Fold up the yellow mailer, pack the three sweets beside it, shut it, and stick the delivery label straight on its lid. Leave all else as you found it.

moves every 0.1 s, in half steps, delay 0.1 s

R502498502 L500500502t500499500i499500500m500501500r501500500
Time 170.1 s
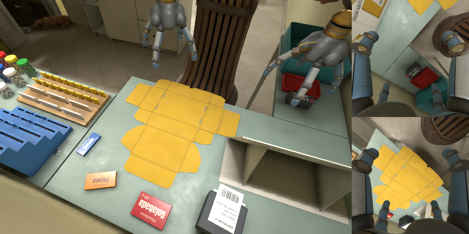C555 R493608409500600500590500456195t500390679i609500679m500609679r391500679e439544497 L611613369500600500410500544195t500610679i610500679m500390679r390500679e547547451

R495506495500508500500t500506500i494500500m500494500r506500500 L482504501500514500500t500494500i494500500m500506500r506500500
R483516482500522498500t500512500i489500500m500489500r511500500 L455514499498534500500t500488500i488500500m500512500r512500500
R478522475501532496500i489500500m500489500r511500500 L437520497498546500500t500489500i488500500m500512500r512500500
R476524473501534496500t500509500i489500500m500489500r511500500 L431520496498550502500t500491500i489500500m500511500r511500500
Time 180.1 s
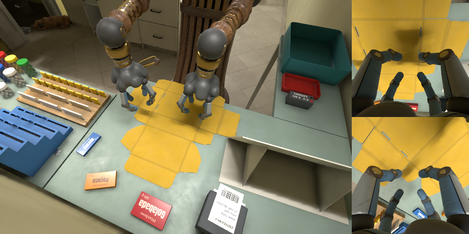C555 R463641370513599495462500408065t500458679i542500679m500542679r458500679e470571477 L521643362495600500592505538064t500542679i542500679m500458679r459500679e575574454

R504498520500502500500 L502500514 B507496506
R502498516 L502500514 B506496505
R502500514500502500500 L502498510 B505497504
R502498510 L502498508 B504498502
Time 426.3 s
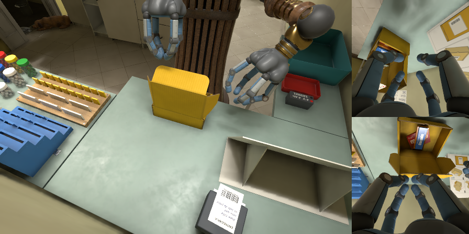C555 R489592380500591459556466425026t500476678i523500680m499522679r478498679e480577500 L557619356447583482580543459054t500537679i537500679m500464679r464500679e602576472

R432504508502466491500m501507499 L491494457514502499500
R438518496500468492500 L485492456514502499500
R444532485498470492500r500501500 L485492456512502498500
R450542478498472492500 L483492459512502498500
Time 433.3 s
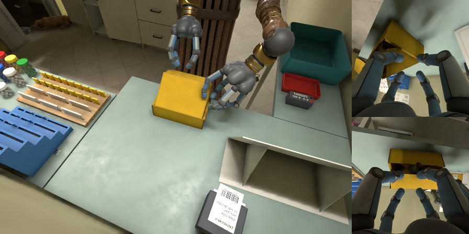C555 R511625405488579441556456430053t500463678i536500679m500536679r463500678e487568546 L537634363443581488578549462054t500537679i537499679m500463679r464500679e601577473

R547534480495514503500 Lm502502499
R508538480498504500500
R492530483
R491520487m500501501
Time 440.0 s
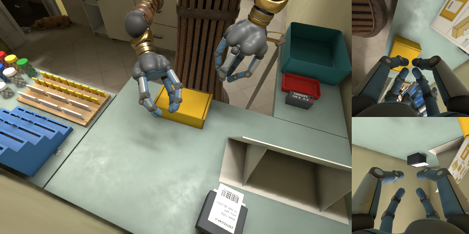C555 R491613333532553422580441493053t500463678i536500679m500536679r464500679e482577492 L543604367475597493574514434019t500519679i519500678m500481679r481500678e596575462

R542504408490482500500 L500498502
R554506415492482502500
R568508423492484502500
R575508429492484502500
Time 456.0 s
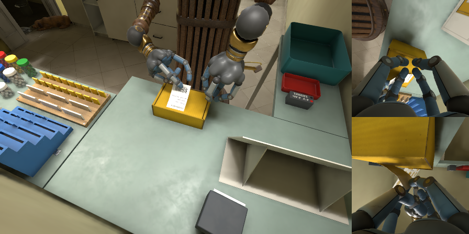C555 R506636386566539436572443539000t500535620i507499676m500542679r492498677e475597533 L534631366482598498575512435019t500519679i519500678m500480679r481500678e592598454

R504516511 L421506494507500486500
R504508507 L422510500507500486500
L424516505506500489500
L429524513504500491500
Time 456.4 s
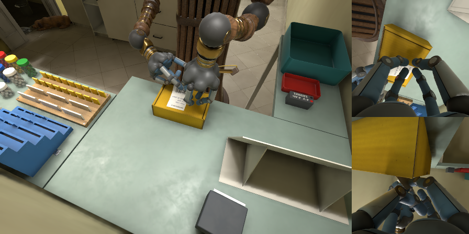C555 R506640388566539436572443539000t500535620i507499676m500542679r492498677e475596535 L517633364493600504576508435019t500519679i519500678m500480679r481500678e582592441

L433528522505500493500
L449524521503500495500
L478510513
L499500504
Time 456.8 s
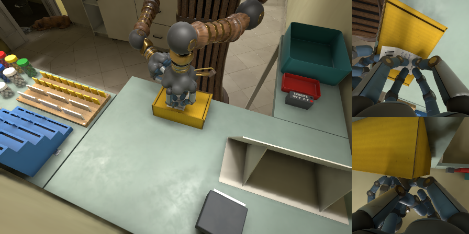C555 R506640388566539436572443539000t500535620i507499676m500542679r492498677e475597535 L503639368500600508576505436019t500519679i519500678m500480679r481500678e574587436

hold
hold
hold
L502504502t500504500i503500501m500497500r497500501
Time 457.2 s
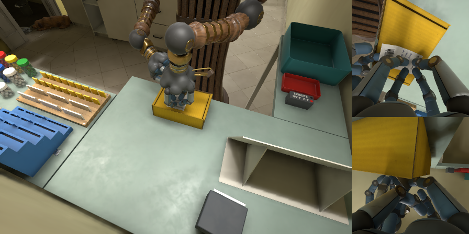C555 R506640388566539436572443539000t500535620i507499676m500542679r492498677e475597535 L502639368500600508576506436019t500519679i519500678m500480679r481500678e574587436

L503510504t500509500i509500501m500491500r491500501
L503514505
L503514504
L502514502
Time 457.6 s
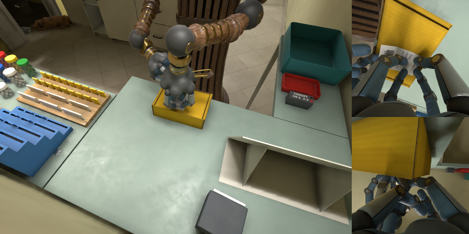C555 R506640388566539436572443539000t500535620i507499676m500542679r492498677e475597535 L502641369500600508576506436032t500526679i525500679m500474679r475500679e574588437

L502514502
L503514504t500502501r497500501
hold
Lt500503502i501500500r496501502
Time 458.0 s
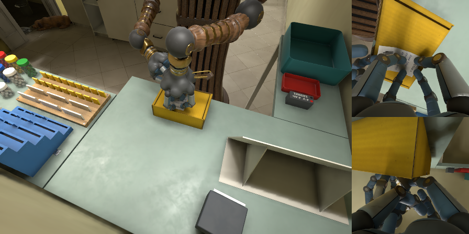C555 R506640388566539436572443539000t500535620i507498676m500542679r492498677e475596534 L502643368499600507576505436035t500526677i528500679m500472679r474500678e574588437

Lr495501502
Rt500499499i504500500r496500500 Lt500504503
Rt500499500 Lt500505503r494501503
Rt500500501 Li501500500
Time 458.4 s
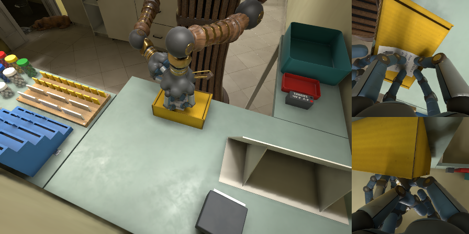C555 R506640388566539436572443539000t500535620i508499676m500542679r491498676e475597534 L502643368500600507576505436035t500526677i528500679m500472679r474499677e574588437

Rt500500502i504500500r495500501 Lt500506503r494502503
Ri504500500r495500502 Lt500507503r493502503
Ri504500500 Li502500501
Rt500500498i504501500r498500501 Lt500507504r493502504
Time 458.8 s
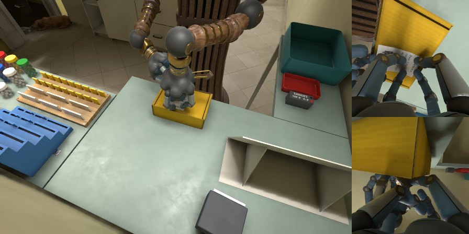C555 R506640388566539436572443539000t500534622i512498676m500542679r486498677e475597534 L502643368500600507576505436035t500526678i528500678m500472679r474500678e574588437

Ri505501501 Lt500508504r492501504
Ri507501502 Li502499501
Ri509500504 Lr491501504
Lt500509504
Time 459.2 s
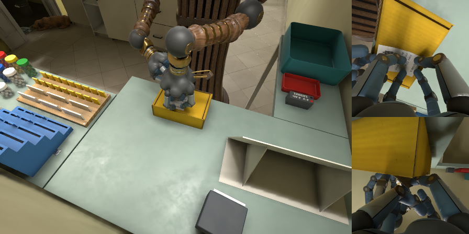C555 R506640387566540436572443539000t500534620i513499675m500542679r484498678e475597534 L502642368500600507576505436035t500526678i528500678m500472679r474500678e574588437

Rt500500501i509499504 Li502499502r490501504
Rt500500502i509499504
Rt500500502i509498504 Lt500510504r490501504
R503502504
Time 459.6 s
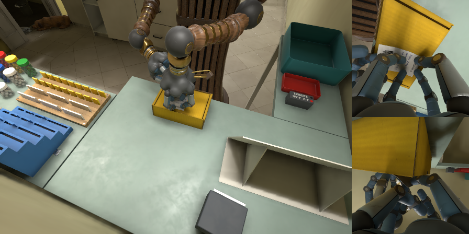C555 R506639387566540436572443539000t500534620i515499676m500542679r484498678e475597534 L502642368500600507576505436035t500527678i528500679m500472679r473500678e574588437

Rt500500498i509498504 Lr490501504
Ri509498504 Lt500510504i502499500r489500504
R506502511
R512502526 Lt500510504i500500499
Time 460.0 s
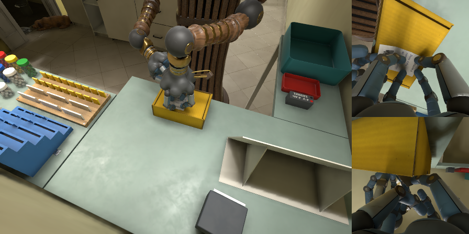C555 R506639388566540436572443539000t500534620i516499677m500542679r484498678e475597534 L502642368500600507576505435036t500527678i529499680m500472679r473501679e574588437

R517500541t500500501 Lt500511504i499501499
R521496553i508497503 Lr489499504
R506484560t500500502i499501500r501501500 Lr489499504
R479472568i495502499r501502501
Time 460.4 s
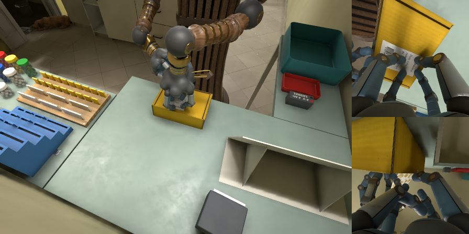C555 R509639395566540436572443539000t500534620i523497680m500542679r484498678e475594542 L502642368500600507576505435036t500527678i529500679m500472679r473501679e574588437

R450466565i495503499 L505506505502504502500t500511504r489499504
R431466553t500500498i496502499 L506490511500508502500
R422466537 L510478527496516501500r491498503
R418468527 L515472552494528501500t500499500r501499500
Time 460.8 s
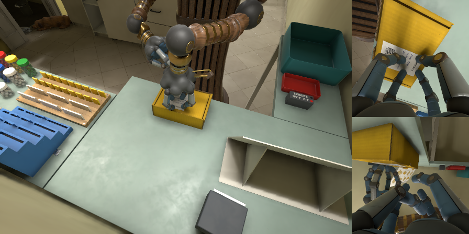C555 R499633409566540436572443539000t500534621i519499679m500542679r485499679e473588554 L502641369499600506574505433044t500535681i529500679m500472679r465500681e575589438

R413470522 L518480568492534502500t500492497r508500497
R412470520t500500501e482500493 L518500568494536499500t500491497r509500497
R430476516 L514516550495534497500
R465488507t500500502 L507526525498530498500t500497499r503500499
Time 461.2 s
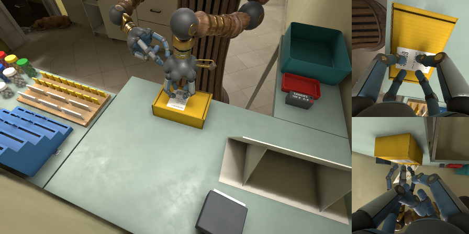C555 R480626414566540436572443539000t500534619i518500679m500542679r485499679e471587555 L505638381499600501557501418040t500531680i529500679m500472679r468500680e581594448

R492498500t500500502 L506530507500520500500
L504524499502510500500
Rt500500498 L502514502
Rt500499498 L503510504500500500500
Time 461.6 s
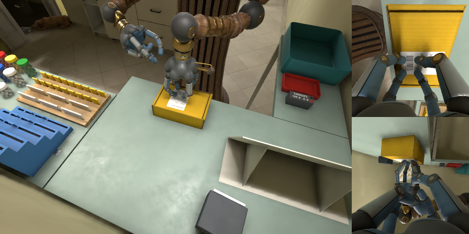C555 R475625415566539436572443539000t500534622i518500679m500542679r485499679e470587555 L506643384500600500543500410036t500527678i529500679m500472679r472499679e583595451

Lr500501501
Lr500502501
Lt500502501
Rt500501501 Lr499502501
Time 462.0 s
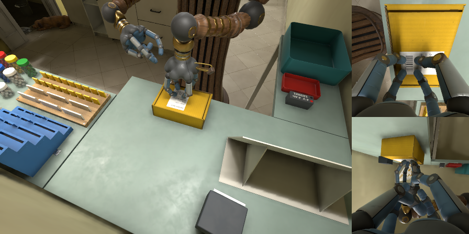C555 R475625415566539436572443539000t500533620i518500679m500542679r485499679e470587555 L506643384500600499543499409036t500527678i529500679m500472679r473499678e583595451

hold
Rt500472542i506500500m500481500r492501500 L509492504500500500500t500508501i505500500m500495500r493502501
Rt500443556i511500500m500487500r486501500 L519456504493500506500t500516501i510500500m500489500r485502501
Rt500436550i516500500m500495500r481500500 L539432500486500513500t500518500i516500500m500484500r482501500
Rt500452523i519501500m500509499r480500500 L569444500485500515500t500516499i517500500m500483500r483499499
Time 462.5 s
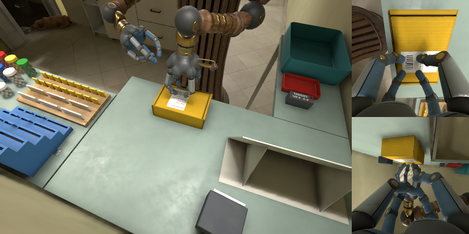C555 R475625414566539436572443539013t500498666i524499678m500530679r477500679e470587555 L508637384496600495542497409053t500538679i534500679m500466679r464501679e585596453

Rt500467508i519501501m500516500r480500501 L591466498487500517500t500509499
R502498502t500478503i518500501m500516500r482500501 L599478494487500517500r495499500
Rt500483501r488500500 L598482492487500517500
Rt500494498i506500500 L599484494487498517500
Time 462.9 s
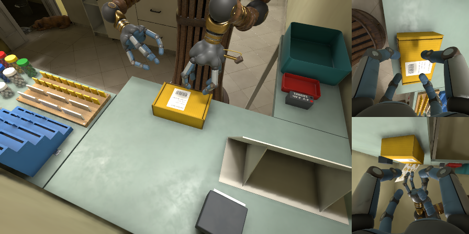C555 R475625415566539436572443539072t500454681i545500679m500546679r455500679e470587555 L527630382483597485543493410079t500550678i549500679m500451679r451500679e594601468

L599484494487498517500
L599484494487500517500t500499501
L581486496490500512500
L543494499495500505500
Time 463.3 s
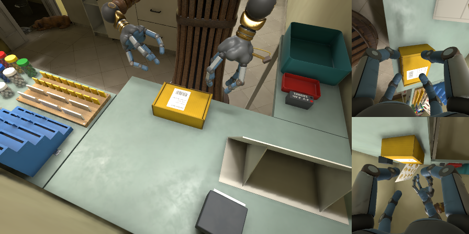C555 R475625415566539436572443539079t500451679i549500679m500549679r451500679e470587555 L547626380471593476544491411079t500550679i549500679m500451679r451500679e601602485

hold
hold
hold
hold
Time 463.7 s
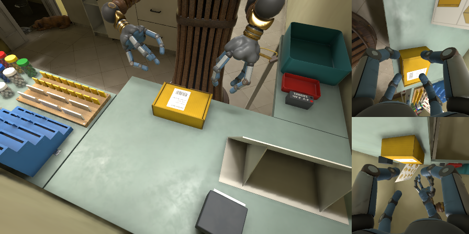C555 R475625414566539436572443539079t500451679i549500679m500549679r451500679e470587555 L550626380470592475544490411078t500549679i549500679m500451679r451500679e602602489

hold
R503498504
hold
hold
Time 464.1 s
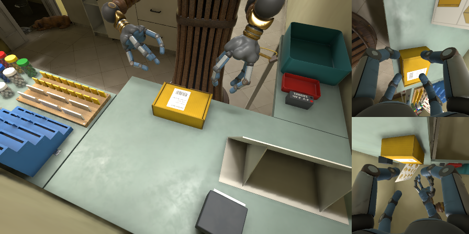C555 R475625415566539436572443539079t500451679i549500679m500549679r451500679e470587555 L550626380470592475544490411078t500549679i549500679m500451679r451500679e602602489

hold
hold
hold
hold
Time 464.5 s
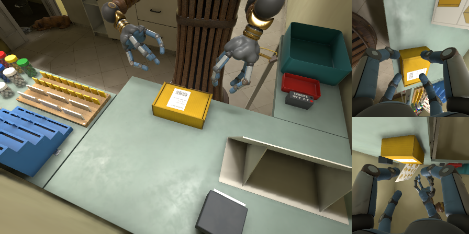C555 R475625415566539436572443539079t500451679i549500679m500549679r451500679e470587555 L550626380470592475544490411078t500549679i549500679m500451679r451500679e602602488

hold
hold
hold
hold
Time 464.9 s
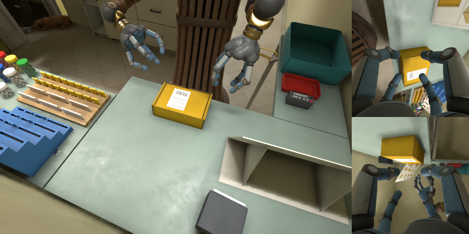C555 R475625415566539436572443539079t500451679i549500679m500549679r451500679e470587555 L550626380470592475544490411078t500549679i549500679m500451679r451500679e602602488

done
